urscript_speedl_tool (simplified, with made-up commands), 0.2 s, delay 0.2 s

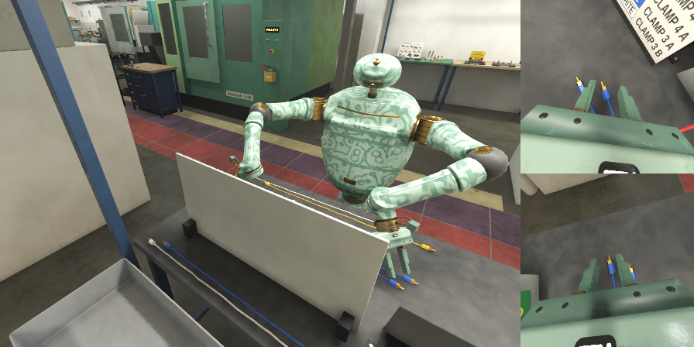R -144 632 897, -51 77 38, 60 0 80, 31. L 403 642 493, 18 76 -62, -97 1 -26, 40. Base. Camera 701, -1 52 86, 100 1 0

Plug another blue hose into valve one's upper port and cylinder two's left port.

right: speedl(in_tool([-0.005, 0.001, 0.002, 0.00, 0.00, 0.00]), a=5)
right: rq_move(183)
left: speedl(in_tool([0.000, 0.000, 0.000, 0.00, 0.00, 0.00]), a=5)
left: rq_move(163)
set_base([0.000, 0.000, 0.00])
